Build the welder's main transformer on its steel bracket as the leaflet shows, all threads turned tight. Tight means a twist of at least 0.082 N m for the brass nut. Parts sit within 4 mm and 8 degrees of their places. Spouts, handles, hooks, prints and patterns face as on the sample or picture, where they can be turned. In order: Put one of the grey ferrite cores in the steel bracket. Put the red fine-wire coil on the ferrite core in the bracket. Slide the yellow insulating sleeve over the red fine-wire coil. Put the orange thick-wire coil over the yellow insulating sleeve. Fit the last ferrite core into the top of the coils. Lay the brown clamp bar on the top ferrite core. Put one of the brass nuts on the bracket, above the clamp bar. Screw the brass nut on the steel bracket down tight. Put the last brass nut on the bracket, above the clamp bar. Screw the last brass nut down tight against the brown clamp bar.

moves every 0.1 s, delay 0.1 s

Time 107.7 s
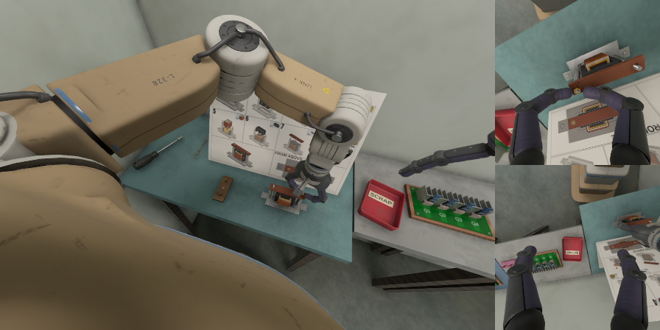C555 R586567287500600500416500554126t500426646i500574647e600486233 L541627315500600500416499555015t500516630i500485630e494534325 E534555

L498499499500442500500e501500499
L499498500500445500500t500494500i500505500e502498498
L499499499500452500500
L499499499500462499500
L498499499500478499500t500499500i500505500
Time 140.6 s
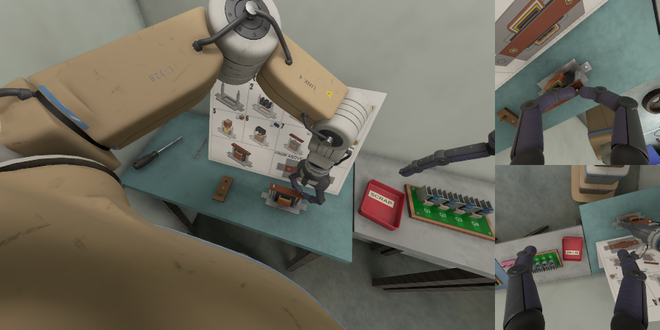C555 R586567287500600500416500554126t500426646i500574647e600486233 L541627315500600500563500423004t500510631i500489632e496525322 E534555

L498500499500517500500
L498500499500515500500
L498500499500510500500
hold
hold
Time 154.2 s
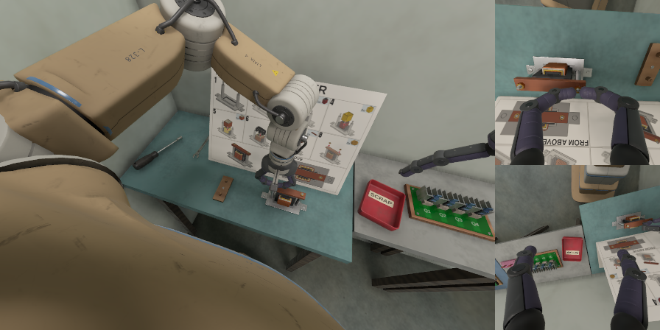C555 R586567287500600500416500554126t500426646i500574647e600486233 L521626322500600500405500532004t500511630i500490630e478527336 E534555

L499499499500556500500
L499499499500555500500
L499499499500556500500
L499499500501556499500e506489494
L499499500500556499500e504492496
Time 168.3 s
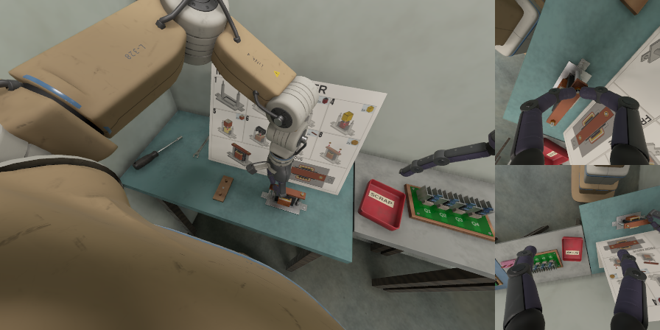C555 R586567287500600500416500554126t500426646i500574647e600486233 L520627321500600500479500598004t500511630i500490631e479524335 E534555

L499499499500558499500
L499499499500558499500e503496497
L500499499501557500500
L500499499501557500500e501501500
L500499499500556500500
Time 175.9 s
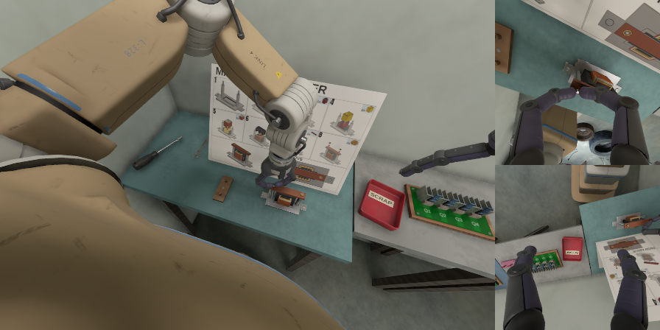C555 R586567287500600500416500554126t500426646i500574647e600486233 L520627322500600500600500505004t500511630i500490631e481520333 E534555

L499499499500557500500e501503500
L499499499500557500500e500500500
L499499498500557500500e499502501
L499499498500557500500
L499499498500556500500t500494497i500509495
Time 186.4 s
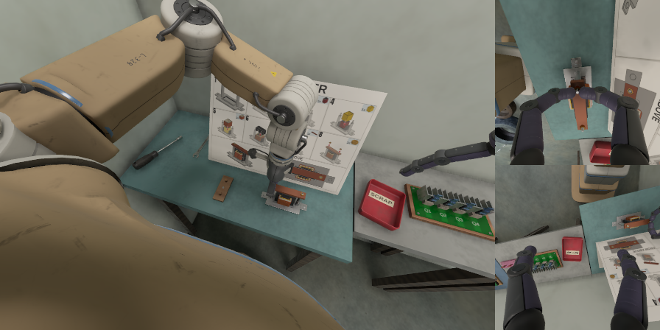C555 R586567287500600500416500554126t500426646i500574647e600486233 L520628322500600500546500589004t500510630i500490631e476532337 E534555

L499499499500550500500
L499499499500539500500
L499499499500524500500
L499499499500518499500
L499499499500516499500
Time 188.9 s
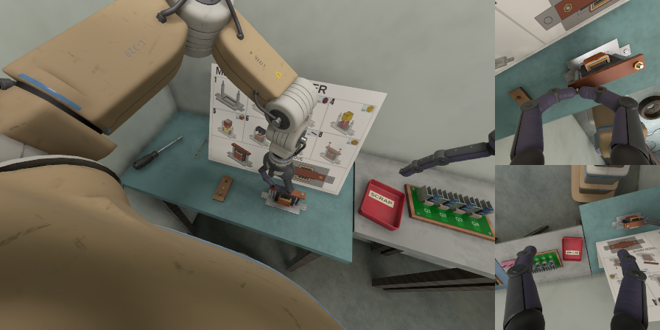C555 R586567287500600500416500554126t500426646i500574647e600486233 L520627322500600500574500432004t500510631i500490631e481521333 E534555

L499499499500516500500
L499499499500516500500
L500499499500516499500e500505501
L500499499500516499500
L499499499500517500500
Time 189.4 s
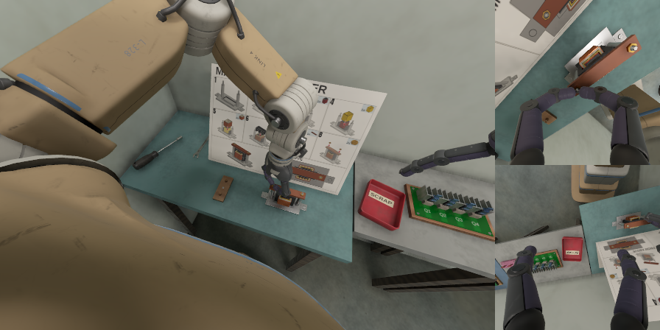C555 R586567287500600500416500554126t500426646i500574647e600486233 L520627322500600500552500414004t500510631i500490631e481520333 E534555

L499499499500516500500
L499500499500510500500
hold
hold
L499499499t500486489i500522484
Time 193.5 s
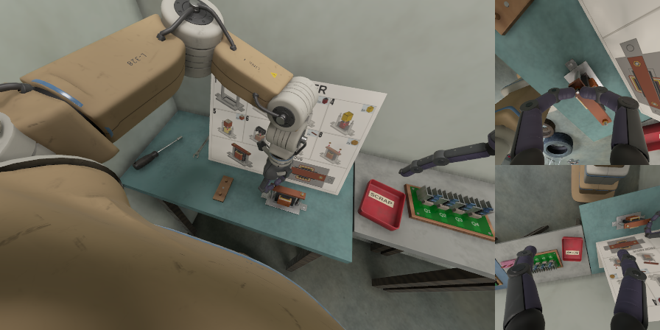C555 R586567287500600500416500554126t500426646i500574647e600486233 L520627322500600500581500559005t500511631i500490631e477531337 E534555

L499499499500515500500
L499499499500516500500
L499499499500516500500
L499499499500515500500
L499499499500515500500
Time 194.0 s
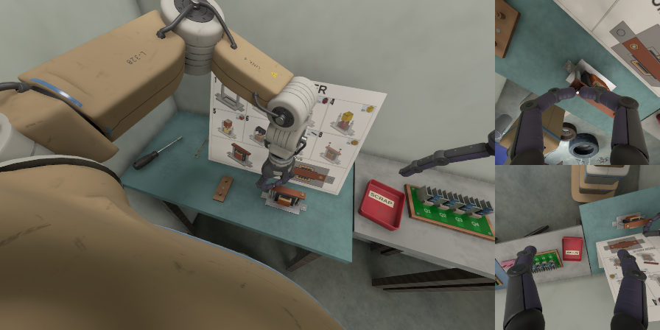C555 R586567287500600500416500554126t500426646i500574647e600486233 L520627322500600500594500534004t500511631i500490631e477530337 E534555

L499499499500515500500
L499499499500515500500e504495497
L499499499500515500500
L499499499500515500500
L499499499500515500500
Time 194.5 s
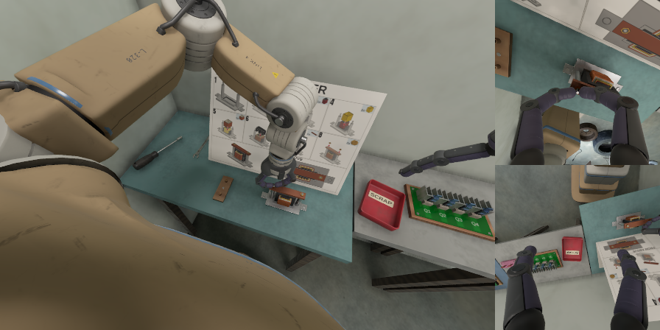C555 R586567287500600500416500554126t500426646i500574647e600486233 L520627322500600500600500509004t500510631i500490631e478528336 E534555

L499499499500516500500
L499499499500516500500
L499499498500516500500
L499499498500516500500
L499500498500516500500
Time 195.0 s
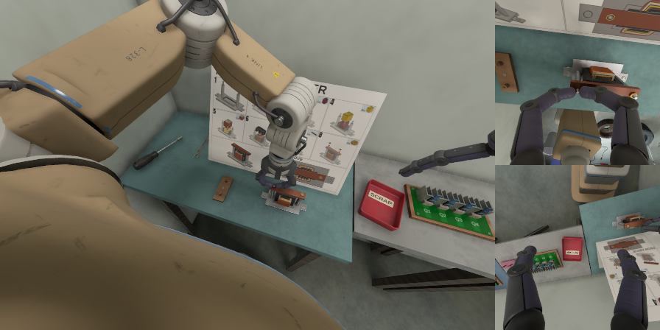C555 R586567287500600500416500554126t500426646i500574647e600486233 L520627322500600500598500481005t500511631i500490631e478526336 E534555

L499500499500515500500
L499500499500515500500
L499500499500515500500
L499500499500516500500
L499500499500516500500
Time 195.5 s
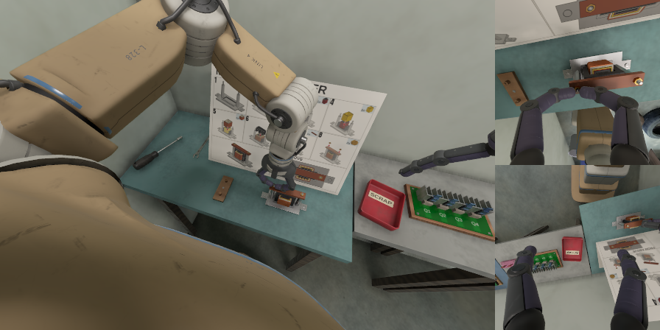C555 R586567287500600500416500554126t500426646i500574647e600486233 L520627322500600500589500455005t500511631i500489631e479525335 E534555

L499499499500515500500
L499499499500514500500
L499499499500510500500
hold
hold
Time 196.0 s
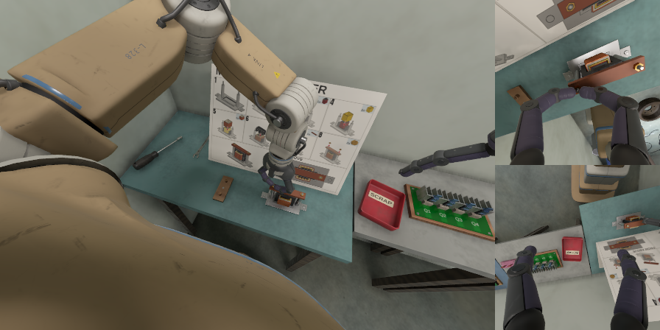C555 R586567287500600500416500554126t500426646i500574647e600486233 L520627322500600500577500436004t500511631i500490631e479524335 E534555

Lt500485489i500522484
L500498499t500495497i500508496
Lt500501500i500499500
Lt500503500i500497500
Lt500506500i500494500
Lt500509500i500491500
Lt500506499i500493499
hold
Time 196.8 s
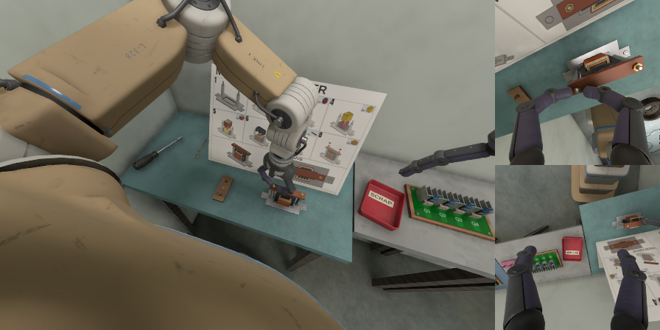C555 R586567287500600500416500554126t500426646i500574647e600486233 L520627321500600500577500437017t500518631i500484631e480524335 E534555

hold
hold
L499499500500488500500t500498500i500501500
L499499500500475500500t500494498i500507497
L499499499500463499500t500497500i500503500
L499499499500456500500t500494497i500510495
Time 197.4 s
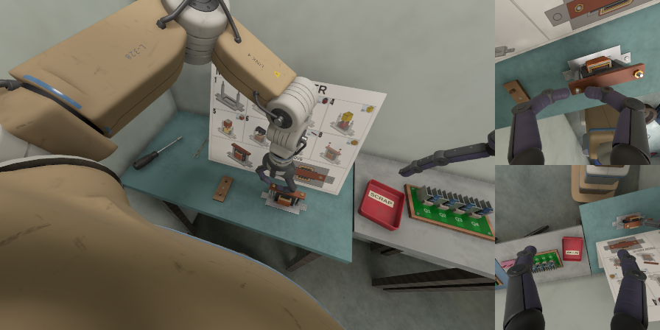C555 R586567287500600500416500554126t500426646i500574647e600486233 L520627322500600500587500450018t500517630i500482630e479525335 E534555

L499499499500452500500t500502501i500499501e498508502
L499499499500452500500t500496498i500508497
L499499499500451500500t500502502i500496503
L499499499500452500500
L499499500500451500500t500503502
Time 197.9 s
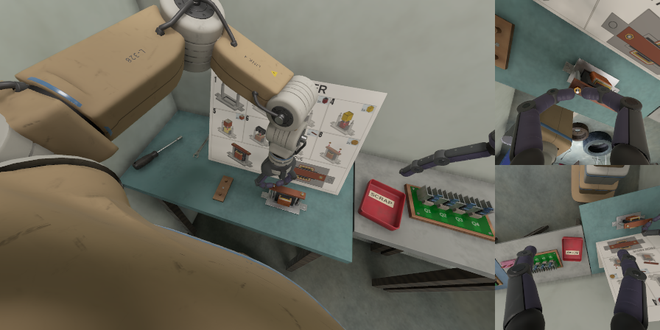C555 R586566287500600500416500554126t500426646i500574647e600486233 L520627322500600500595500530007t500513628i500489628e477529337 E534555

L499499500500451500500
L499499499500451500500
Re499501503 L499499499500452500500t500494500i500505500e501507500
L499499499500458500500i500505500
Re499501503 L499499499500468500500i500505500e503496498
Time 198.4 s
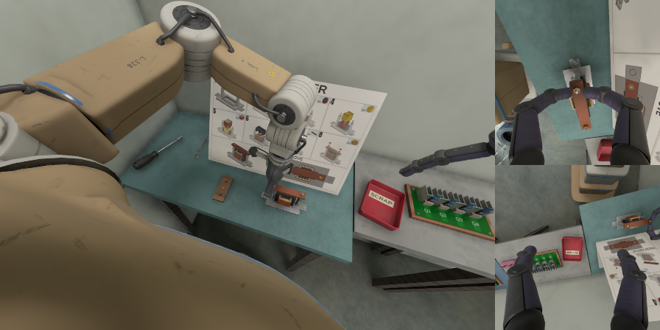C555 R586567287500600500416500554126t500426646i500574647e600486233 L520627322500600500538500592014t500515630i500485631e475534338 E534555

L499499499500482500500t500496500i500505500
Lt500497500i500501500
L499499499500499500500t500501499
Lt500494495i500512493
Lt500488490i500522484
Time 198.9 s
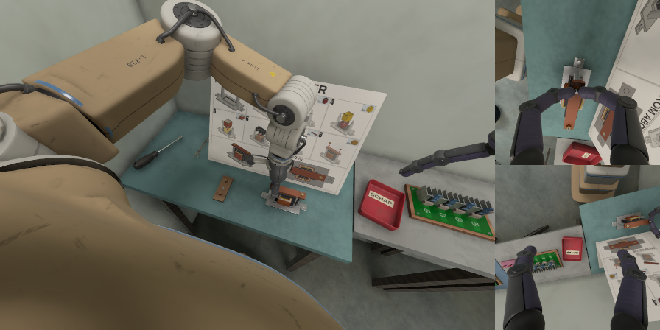C555 R586567287500600500416500554126t500426646i500574647e600486233 L520627322500600500509500600005t500510630i500488631e476533338 E534555

L499499499500501500500t500483487i500527478
L499499499500506500500
L499499499500512500500i500528478
L499499499500515500500t500483487
L499499499500515500500
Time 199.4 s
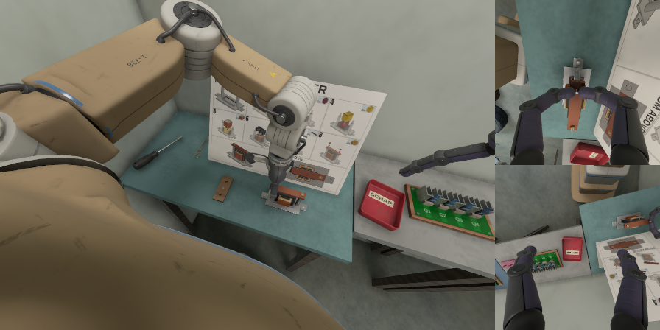C555 R586567287500600500416500554126t500426646i500574647e600486233 L520627322500600500520500598004t500510630i500489631e476532338 E534555

L500499499500515500500
L500499499500516500500
L500499499500515500500
L499499499501515500500
L499499499501516500500
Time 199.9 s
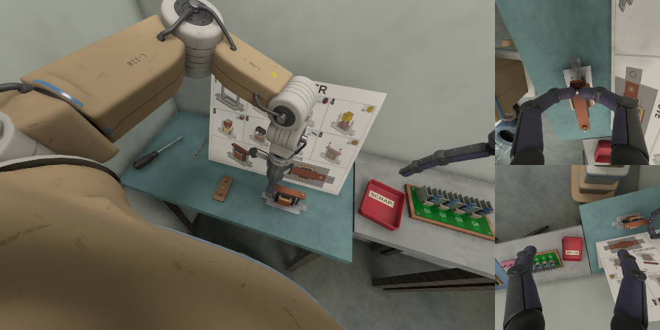C555 R586567287500600500416500554126t500426646i500574647e600486233 L521627322500600500545500589004t500510630i500489631e477531337 E534555

L499499499500516500500
L499499499500516500500
L499499499500515500500
L499499499500516500500
L499499499500516500500e503494498
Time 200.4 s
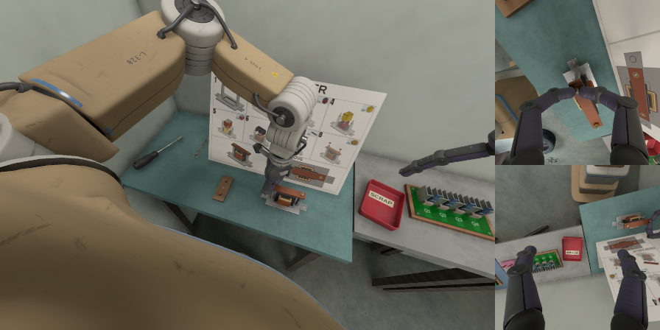C555 R586567287500600500416500554126t500426646i500574647e600486233 L520627322500600500567500574005t500510631i500489631e477530337 E534555

L499499499500516500500
L499499499500515500500
L499499499500515500500
L499499499500516500500
L499499499500516500500
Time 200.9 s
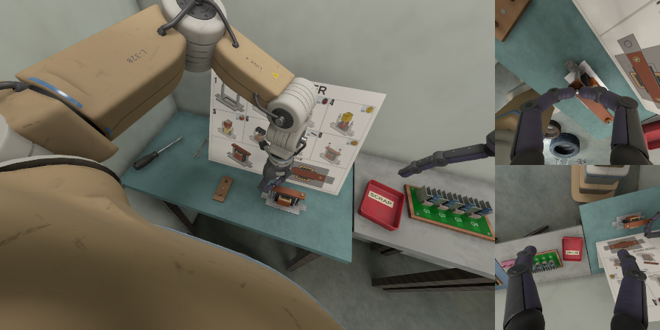C555 R586567287500600500416500554126t500426646i500574647e600486234 L520628322500600500585500553005t500510631i500489631e478528336 E534555

L499499499500515500500
L499499499500515500500
L499499499500515500500
L499499499500515500500
L499499499500515500500
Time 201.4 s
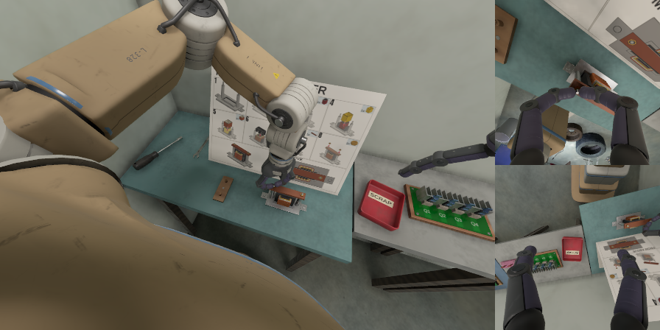C555 R586567287500600500416500554126t500426646i500574647e600486233 L520628322500600500596500527004t500510631i500490631e478527336 E534555

L499499499500515500500
L499499499500515500500
L499499499500516500500
L499499499500516499500t500482485
L499499499500516499500
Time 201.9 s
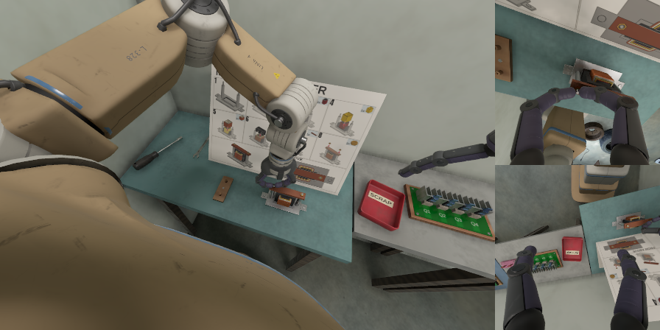C555 R586567287500600500416500554126t500426646i500574647e600486233 L520628322500600500600500501004t500510631i500490631e479525335 E534555

L499499499500515500500
hold
L499499499500504500500
hold
hold
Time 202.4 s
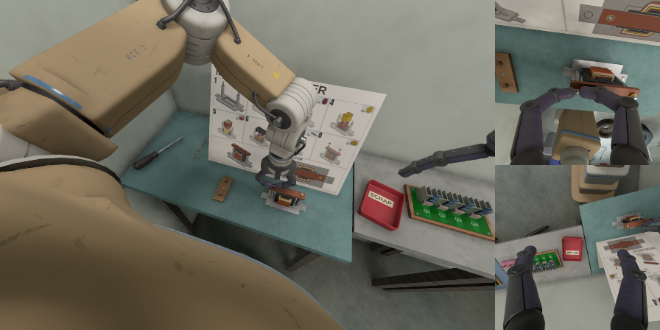C555 R586567287500600500416500554126t500426646i500574647e600486233 L520628322500600500599500484004t500511631i500489631e479524335 E534555

Lt500485489i500522485
Lt500495497i500508496
L499498499t500501500i500499500
Lt500503500i500497500
Lt500506500i500494500
Lt500509500i500491500
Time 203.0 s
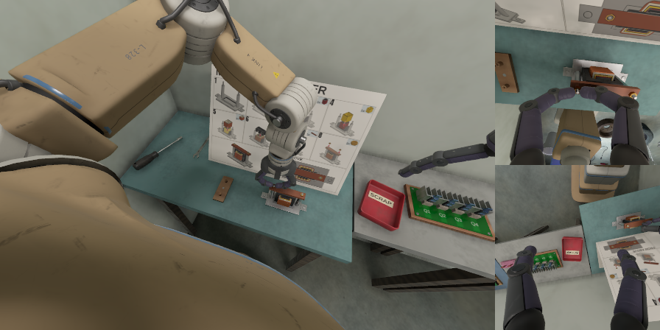C555 R586567287500600500416500554126t500426646i500574647e600486233 L520627322500600500599500484007t500512631i500488631e479524335 E534555

Lt500506499i500493499
Li500496499
hold
hold
L499493499
L498486497
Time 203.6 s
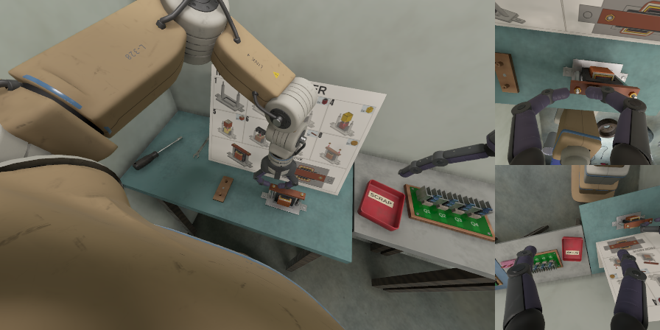C555 R586567287500600500416500554126t500426646i500574647e600486233 L520627322500600500599500484022t500519630i500481630e479524335 E534555

L493478492
L487475485
L478476476e490480499
L471481469
L471485469
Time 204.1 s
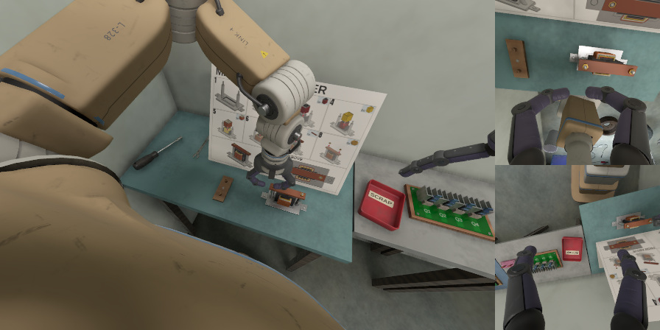C555 R586567287500600500416500554126t500426646i500574647e600486233 L514616314501600500599499484022t500519630i500481630e475516335 E534555

L476488474
L483492482
L490495488
L495497494
L498498497
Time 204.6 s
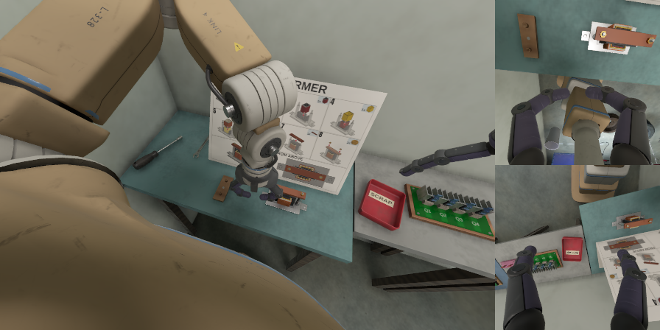C555 R586566287500600500416500554126t500426646i500574647e600486234 L505612304501600500599500484022t500519630i500481630e473511335 E534555

hold
hold
hold
hold
hold
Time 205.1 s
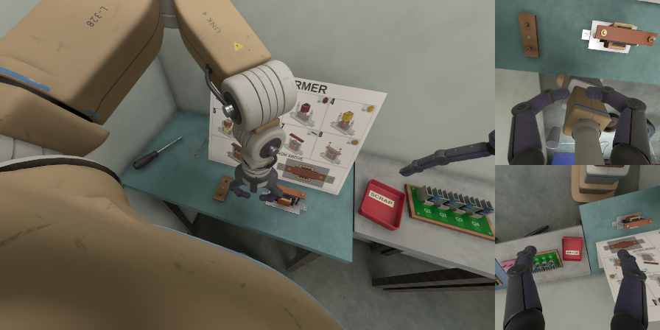C555 R586566287500600500416500554126t500426646i500574647e600486233 L505612304500600500599500484022t500519630i500481630e473511335 E534555

hold
hold
hold
hold
hold
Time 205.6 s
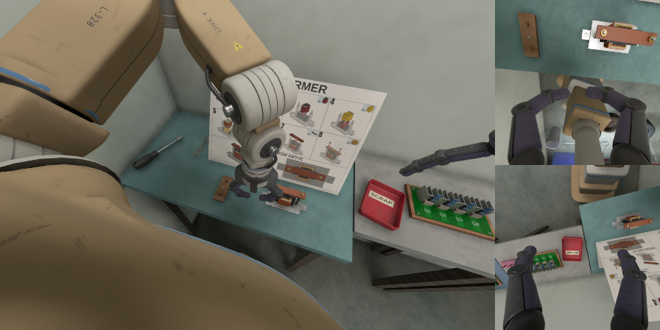C555 R586566287500600500416500554126t500426646i500574647e600486233 L505612304500600500599500484022t500519630i500481630e473511335 E534555

done
